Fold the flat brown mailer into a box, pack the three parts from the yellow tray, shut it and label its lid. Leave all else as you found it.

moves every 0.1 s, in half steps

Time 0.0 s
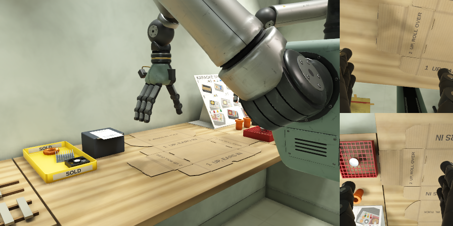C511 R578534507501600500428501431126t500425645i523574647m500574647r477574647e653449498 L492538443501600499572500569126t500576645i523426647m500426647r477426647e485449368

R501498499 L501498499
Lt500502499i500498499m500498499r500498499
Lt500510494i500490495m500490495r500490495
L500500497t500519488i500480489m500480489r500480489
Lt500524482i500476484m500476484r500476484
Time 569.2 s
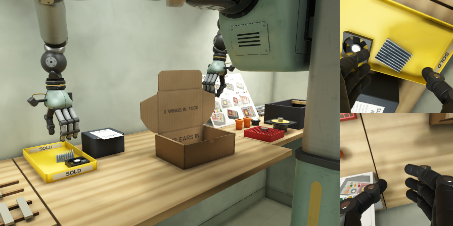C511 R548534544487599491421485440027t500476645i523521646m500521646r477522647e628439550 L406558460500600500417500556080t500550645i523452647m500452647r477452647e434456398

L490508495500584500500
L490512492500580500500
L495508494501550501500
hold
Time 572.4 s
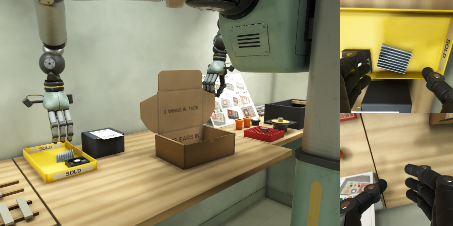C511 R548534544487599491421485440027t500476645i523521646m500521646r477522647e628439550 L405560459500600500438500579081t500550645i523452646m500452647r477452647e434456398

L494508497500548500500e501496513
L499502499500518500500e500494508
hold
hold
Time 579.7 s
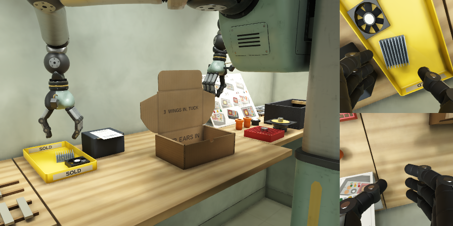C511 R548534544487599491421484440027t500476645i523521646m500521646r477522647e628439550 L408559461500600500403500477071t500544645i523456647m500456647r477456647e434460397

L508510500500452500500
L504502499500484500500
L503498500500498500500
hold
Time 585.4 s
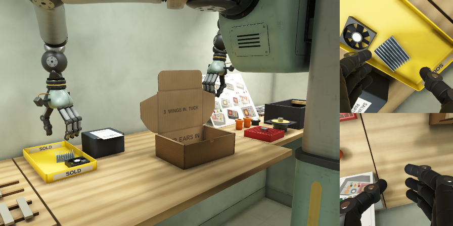C511 R548534544487599491421484440027t500476645i523521646m500521646r477522647e628439550 L406558460500600500403500523074t500545645i523455646m500454647r477455646e434458397

L511504503501418499500t500497500i500502500m500503500r500503500
L514510503501416499500t500504500i500498500m500499500r500498500
L513514502500422500500
L508508500500452500500
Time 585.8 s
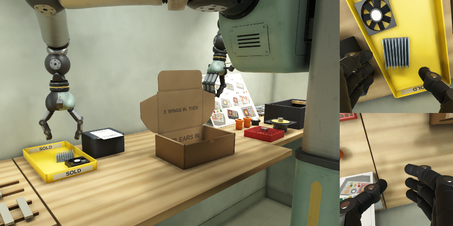C511 R548534544487599491421485440027t500476645i523521646m500521646r477522647e628439550 L409560461500600500407500464072t500545645i523456647m500455647r477456646e434461397

hold
hold
hold
L499492499500534500500t500504500i500496500m500497500r500497500
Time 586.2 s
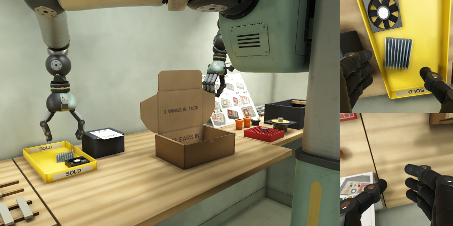C511 R548534544487599491421485440027t500476645i523521646m500521646r477522647e628439550 L409561461500600500410500457074t500546645i523455646m500455647r477455646e434462397

L494488497500570500500
L493486495501584501500m500497500r500497500
L495488494500584500500e500478508
L495492494499584501500
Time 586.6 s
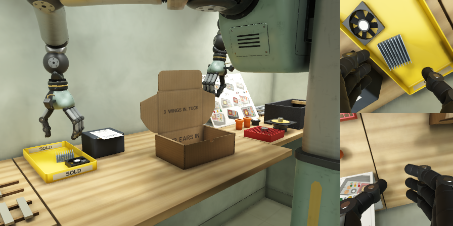C511 R548534544487599491421485440027t500476645i523521646m500521646r477522647e628439550 L407559460500600500401500512080t500550645i523452647m500452647r477452647e434459397

L494494497500582503500
L495500494499584501500
L492504494500582500500
L490508495500584500500
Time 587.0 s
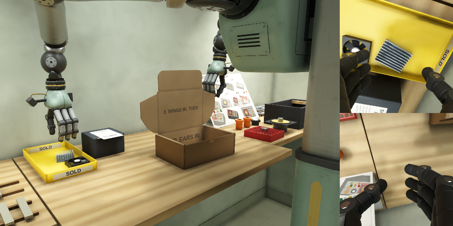C511 R548534544487599491421484440027t500476645i523521646m500521646r477522647e628439550 L406559460500600500421500561080t500550645i523452646m500452647r477452647e434456398

L492512494500580500500
L496508496500550500500
L500502497
hold
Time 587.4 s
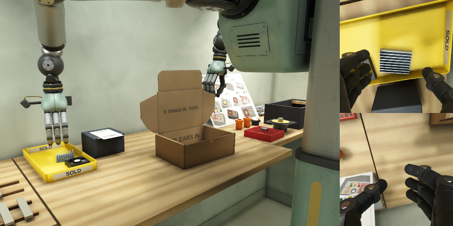C511 R548534544487599491421485440027t500476645i523521646m500521646r477522647e628439550 L404561459501600500456500590080t500550645i523452646m500452647r477452647e434456399

L501498499
L501498499501494501500t500497500i500502500m500501500r500502500
L504492499500466500500t500494500i500505500m500505500r500505500
L508488500500434500500
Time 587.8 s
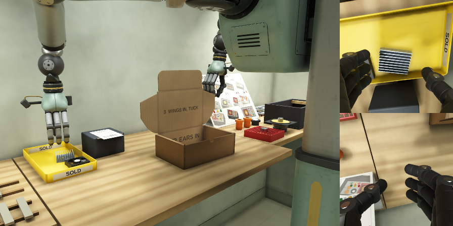C511 R548534544487599491421485440027t500476645i523521646m500521646r477522647e628439550 L404561459500600500452500588079t500549645i523452646m500452647r477452646e434456398

L510486502500418500500i500504500r500504500e499502501
L510490502500418500500t500494500i500504500m500503500r500504500
L508490503500416500500t500503500i500501500m500501500r500501500
L510496502501416499500t500500499i500501500m500501500
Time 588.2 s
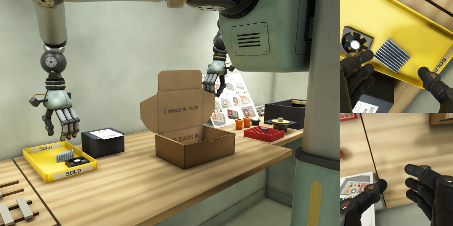C511 R548534544487599491421484440027t500476645i523521646m500521646r477522647e628439550 L406558460500600500408500539069t500543645i523458646m500457647r477458646e434457397

L510500502501416499500t500501500
L511504501500416500500
L513510502500418500500
L511514503500422500500
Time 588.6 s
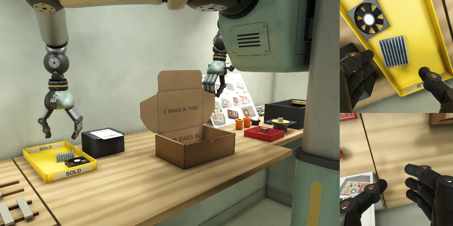C511 R548534544487599491421485440027t500476645i523521646m500521646r477522647e628439550 L408559461500600500401500485070t500544645i523458646m500457647r477458646e434461396

L507508502500452500500
hold
hold
hold
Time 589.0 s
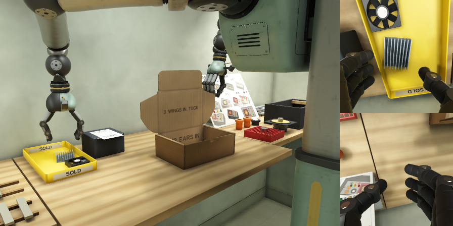C511 R548534544487599491421485440027t500476645i523521646m500521646r477522647e628439550 L409561461500600500410500457070t500544645i523458646m500457647r477458646e434463397

L500492497500534500500t500504500i500496500m500497500r500496500e501484507
L496488496500568500500t500506500i500494500m500494500r500494500
L494486497500582500500
L496490496500584500500
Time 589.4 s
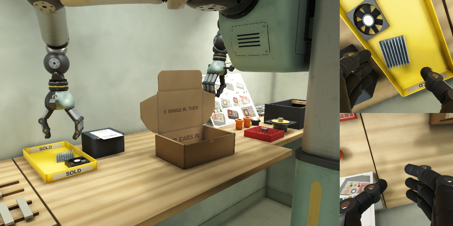C511 R548534544487599491421485440027t500476645i523521646m500521646r477522647e628439550 L408559461500600500401500488076t500548645i523454647m500454647r477454647e434459397

L496492496500582500500
L495496494499582501500
L493498495500582503500
L493502495500582500500
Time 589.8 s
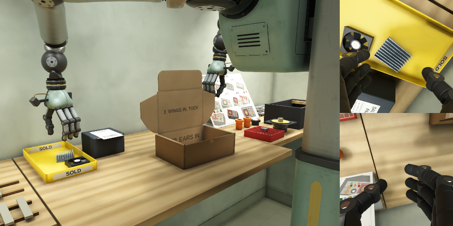C511 R548534544487599491421485440027t500476645i523521646m500521646r477522647e628439550 L406558460500600500416500555081t500550645i523452646m500452647r477452646e434457397

L492510494500582500500e501490513
L492512497500578500500
L496508496500548500500
hold
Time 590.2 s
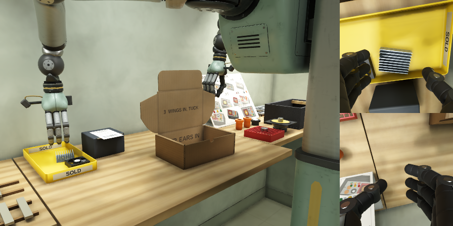C511 R548534544487599491421485440027t500476645i523521646m500521646r477522647e628439550 L404561459501600500453500588081t500550645i523452646m500452647r477452646e434455399

hold
hold
L506492500500466500500t500497500i500502500m500501500r500502500
L510486502500432500500t500498500i500501500m500500499r500501500
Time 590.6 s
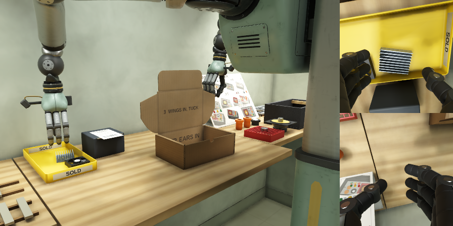C511 R548534544487599491421485440027t500476645i523521646m500521646r477522647e628439550 L404560459501600500447500585080t500550645i523452646m500452647r477452646e434456398

L510486502500418500500t500492500i500504500m500503500r500504500
L510490502500416500500t500499500i500502500m500501500r500502500
L510492502500418500500t500499500m500502500
L510494502500418500500t500493499i500505500m500506500r500505500
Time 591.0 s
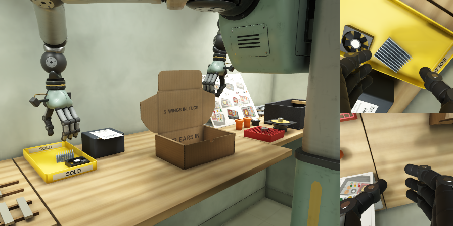C511 R548534544487599491421485440027t500476645i523521646m500521646r477522647e628439550 L406558460500600500408500538075t500546645i523455646m500453647r477454646e434458397

L510500502500416500500t500501500i500501500m500501500r500501500e503508506
L511504503501416499500t500497500i500502500m500503500r500502500
L514508503501416499500t500504500i500498500m500499500r500498500
L513514502500424500500m500499500
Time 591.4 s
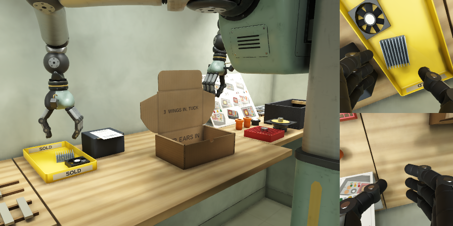C511 R548534544487599491421484440027t500476645i523521646m500521646r477522647e628439550 L408559461500600500403500477070t500544645i523457646m500456647r477457646e434461396

L508510500500452500500
L504502502500482500500
hold
L501498499
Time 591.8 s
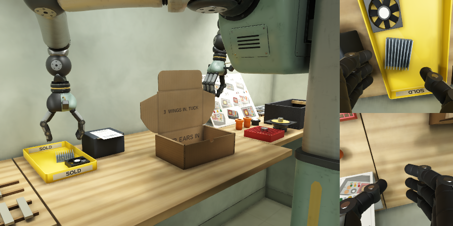C511 R548534544487599491421485440027t500476645i523521646m500521646r477522647e628439550 L409561461500600500410500456073t500547645i523455646m500456647r477455646e434462397

L500496497500508500500t500501500i500498500m500498500r500498500
L499492496500536500500t500503500i500496500m500496500r500496500
L496486496501566501500
L494486497501580501500t500503500r500498500e501480504
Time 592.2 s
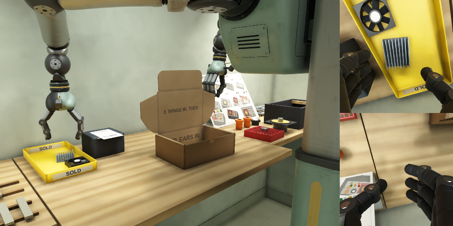C511 R548534544487599491421485440027t500476645i523521646m500521646r477522647e628439550 L408560461500600500402500481078t500548645i523452647m500453647r477452647e434461396

L494490497499582501500
L494492497499584501500
L495496494500584500500
L492498494500584500500
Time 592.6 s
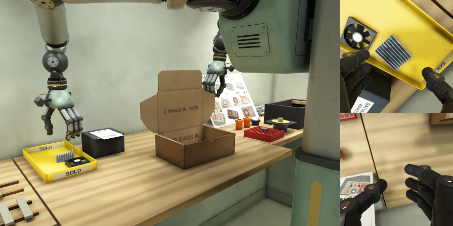C511 R548534544487599491421484440027t500476645i523521646m500521646r477522647e628439550 L407558460500600500409500541080t500550645i523452646m500452647r477452647e434457397

L492502494499584501500
L490508495499584501500
L490514495500578500500e501494516
L494510497500548500500e499496511
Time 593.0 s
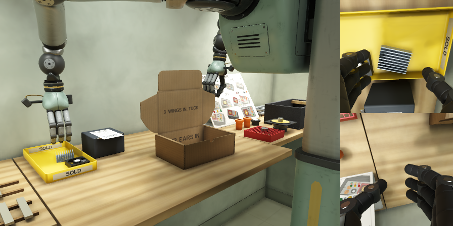C511 R548534544487599491421485440027t500476645i523521646m500521646r477522647e628439550 L404560459500600500449500586080t500550645i523452646m500452647r477452647e434456399

Le500496508
L501498499501502501500
hold
L503498497500500500500
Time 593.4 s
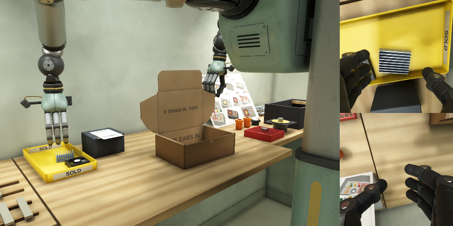C511 R548534544487599491421485440027t500476645i523521646m500521646r477522647e628439550 L404561459500600500456500590080t500550645i523452646m500452647r477452647e434455399

L503496497500494500500t500497500i500502500m500502500r500502500
L506492500500466500500t500496500m500501500r500501500
L508488500500434500500t500490500i500505500m500505500r500505500
L510486502500420500500t500498500i500502500m500502500r500502500
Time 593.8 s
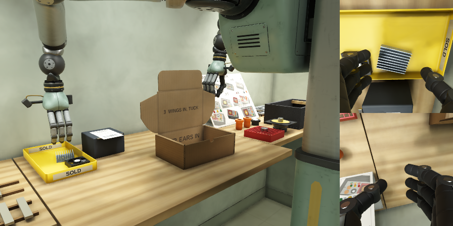C511 R548534544487599491421485440027t500476645i523521646m500521646r477522647e628439550 L405560459500600500435500576075t500546645i523454646m500453647r477453647e434456398

L510488502501416499500t500494500i500504500m500504500r500504500
L510492502501416499500t500503500i500500501m500501500r500500501
L510496502500416500500i500499500m500499500r500499500
L510500502500418500500i500499500m500499500r500499500
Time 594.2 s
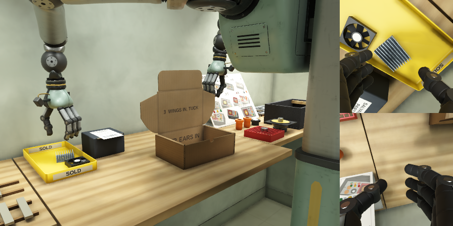C511 R548534544487599491421485440027t500476645i523521646m500521646r477522647e628439550 L406558460500600500405500531071t500544645i523456647m500456647r477456647e434459397

L513504505501416499500e498510507
L514510503501416499500
L513512502500424500500
L508508500500452500500
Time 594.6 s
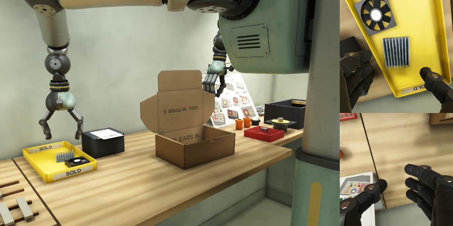C511 R548534544487599491421485440027t500476645i523521646m500521646r477522647e628439550 L408560461500600500404500471074t500546645i523455647m500455647r477455647e434461396

L503502500500480500500
hold
L501498499
L501498499500508500500t500502500i500498500m500498500r500498500
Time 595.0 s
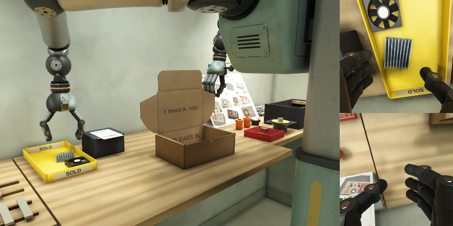C511 R548534544487599491421485440027t500476645i523521646m500521646r477522647e628439550 L409561461500600500410500456074t500546645i523455647m500455647r477455647e434462397

L500492497500536500500t500504500i500497500m500496500r500497500
L497486497500566500500i500497500r500497500
L493486495500580500500m500498500
L493490495500582500500t500501500
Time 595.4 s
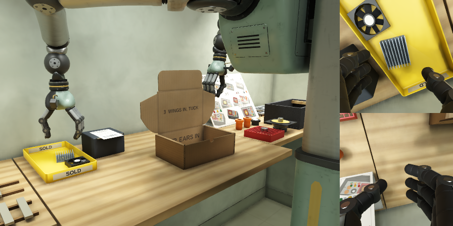C511 R548534544487599491421485440027t500476645i523521646m500521646r477522647e628439550 L408559461500600500401500488080t500549645i523453647m500452647r477453647e434460397

L493492495499584501500e501480513
L495494494499584501500
L493498495501582501500
L492504494500584500500
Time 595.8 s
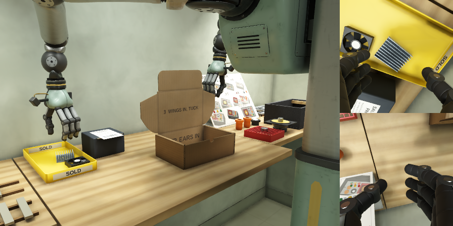C511 R548534544487599491421484440027t500476645i523521646m500521646r477522647e628439550 L406558460500600500417500555080t500550645i523452647m500452647r477452647e434457397

L489510494500584500500
L490512495500580500500
L494508497500550500500
hold
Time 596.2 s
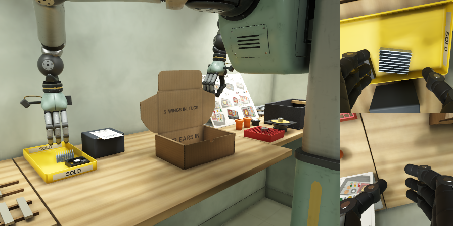C511 R548534544487599491421485440027t500476645i523521646m500521646r477522647e628439550 L404561459501600500455500590080t500550645i523452647m500452647r477452647e434456399

hold
L503498497
L503498497501494501500t500498500i500502500m500502500r500501500
L504492499501466501500t500497500i500501500m500501500
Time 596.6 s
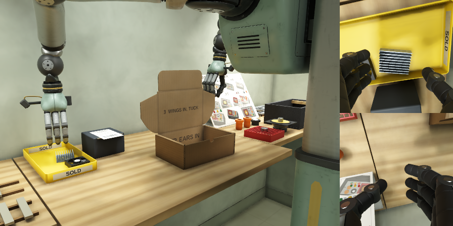C511 R548534544487599491421484440027t500476645i523521646m500521646r477522647e628439550 L404561459500600500455500589080t500550645i523452647m500452647r477452647e434456398

L508488500500434500500t500489500i500505500m500505500r500505500
L510488502500418500500t500498500i500502500m500502500r500503500e501506504
Re496506504 L511490503500418500500t500494500i500504500m500504500r500504500e501504504
L510492502500418500500t500503500i500499500m500500501r500499500e498506504
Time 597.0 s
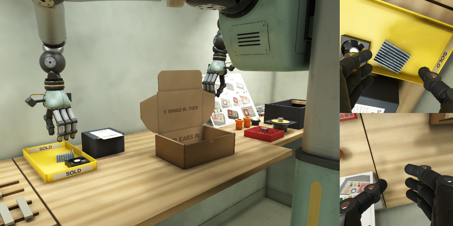C511 R548534544487599491421485440027t500476645i523521646m500521646r477522647e628439550 L405558460500600500415500553071t500544645i523455647m500455647r477456647e434457397

L511496501500416500500i500499500m500499500r500499500
L513498502501416499500i500499500m500499500r500499500
L513504502501416499500
L513510502500416500500
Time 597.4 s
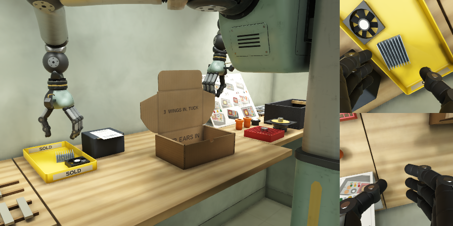C511 R548534544487599491421484440027t500476645i523521646m500521646r477522647e628440550 L407559461500600500400500492074t500546645i523455647m500455647r477455647e434460396

L514514503500424500500
L511510503501450499500
hold
L501498499500498500500
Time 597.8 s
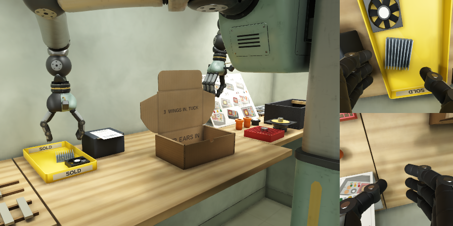C511 R548534544487599491421485440027t500476645i523521646m500521646r477522647e628440550 L409561461500600500410500457074t500546645i523455647m500455647r477455647e434463396

hold
L501496499500506500500t500502500i500498500m500498500r500498500
L499492496500536500500t500504500i500496500m500497500r500496500
L496486496500566500500i500497500m500497500e500478508
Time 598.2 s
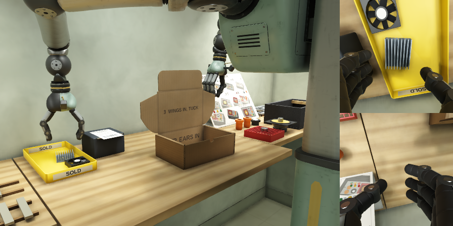C511 R548534544487599491421485440027t500476645i523521646m500521646r477522647e628440550 L409561461500600500408500461075t500547645i523454647m500454647r477454647e434462396

L495486494500580500500i500498500r500498500e501478507
L494488497499584501500
L495494494499584501500
L494494497500582500500
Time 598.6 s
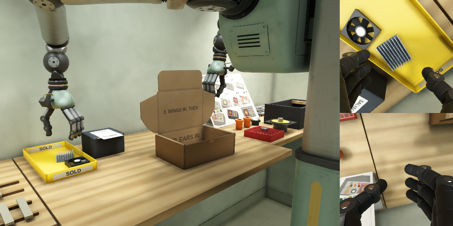C511 R548534544487599491421484440027t500476645i523521646m500521646r477522647e628440550 L407558460500600500404500527080t500550645i523452647m500452647r477452647e434458397

L492498494500584500500
L490504495501584501500
L490510495501584501500
L492512494499576501500e501492516
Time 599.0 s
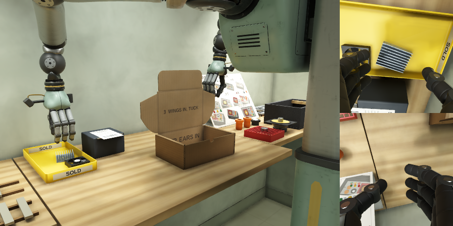C511 R548534544487599491421485440027t500476645i523521646m500521646r477522647e628440550 L405560460500600501438500578080t500550645i523452647m500452647r477452647e434457398

L495508494499548501500e502490517
Le501496510
hold
L503498497500500500500
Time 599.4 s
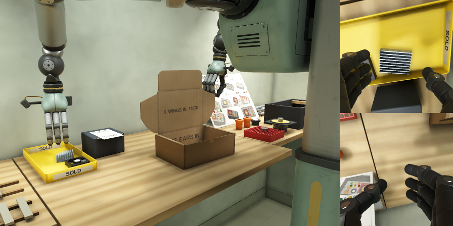C511 R548534544487599491421485440027t500476645i523521646m500521646r477522647e628440550 L404561459500600500456500590080t500550645i523452647m500452647r477452647e434455399

hold
hold
L504492502500464500500t500497500i500501500m500501500r500501500
L508488503500430500500
